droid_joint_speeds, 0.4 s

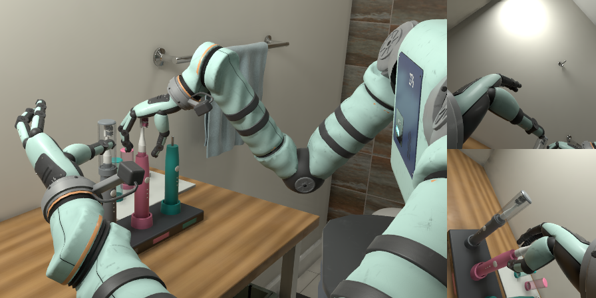R joints 32 17 -7 121 52 -122 57, 507 -188 179, 18 -5 -98, 98 11 18, 35, tips 13 16 104, 18 63 105, 3 64 105. L joints 32 46 -34 104 23 21 97, 507 93 293, 4 -98 17, -89 -11 -44, 81, tips 13 10 103, 18 -89 104, 3 -89 105. Torso joints 291. Camera 212 715 482, 15 -94 -30, -98 -17 5

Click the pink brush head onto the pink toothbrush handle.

[0.36, -0.19, 0.28, 0.07, 0.47, -0.81, 0.28, 0.55, 0.000, 0.000, 0.000, 0.000, 0.000, 0.000, 0.000, 0.000, 0.000, -0.02, 0.01, 0.01, 0.02, 0.00, -0.01, -0.01, 0.00, 0.000, 0.000, 0.000, 0.000, 0.000, 0.000, 0.000, 0.000, 0.000, 0.001]
